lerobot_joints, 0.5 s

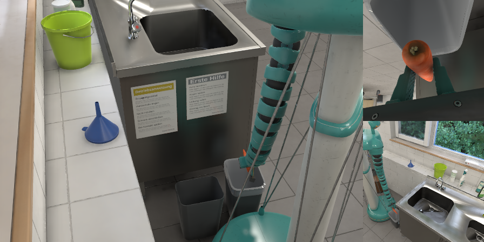R joints 73 -6 -3 8 -10 8 -13, 233 -290 388, 31 -56 -77, 82 57 -9, 28. Torso joints 690. Camera -210 1097 1698, 40 -70 -59, -87 -49 -2
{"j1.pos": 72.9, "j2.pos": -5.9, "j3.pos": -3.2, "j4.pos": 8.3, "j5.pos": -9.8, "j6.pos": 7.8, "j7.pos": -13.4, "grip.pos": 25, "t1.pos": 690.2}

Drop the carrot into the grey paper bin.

{"j1.pos": 76.7, "j2.pos": -2.1, "j3.pos": -3.2, "j4.pos": 2.1, "j5.pos": -8.6, "j6.pos": 12.2, "j7.pos": -17.8, "grip.pos": 0, "t1.pos": 690.3}
